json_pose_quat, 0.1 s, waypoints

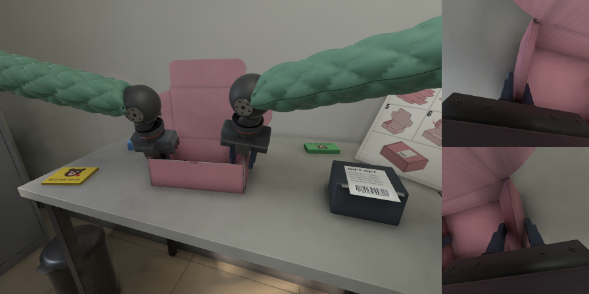R 765 -107 45, 38 16 -91, 7 -99 -14, 38. L 746 115 18, 35 3 -94, 8 -100 -1, 9. Base. Camera 225 -213 321, 88 27 -39, 28 -96 -3
{"right": {"position": [0.765, -0.107, 0.045], "rotation": [0.076, -0.977, -0.022, -0.198], "gripper": 0.038}, "left": {"position": [0.746, 0.115, 0.018], "rotation": [0.010, -0.983, -0.040, -0.179], "gripper": 0.009}, "base": [0.000, 0.000, 0.000]}

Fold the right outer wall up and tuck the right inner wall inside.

{"right": {"position": [0.766, -0.104, 0.029], "rotation": [0.023, -0.979, -0.033, -0.201]}, "left": {"position": [0.748, 0.115, 0.012], "rotation": [0.009, -0.979, -0.040, -0.198], "gripper": 0.006}, "base": [0.000, 0.000, -0.001]}
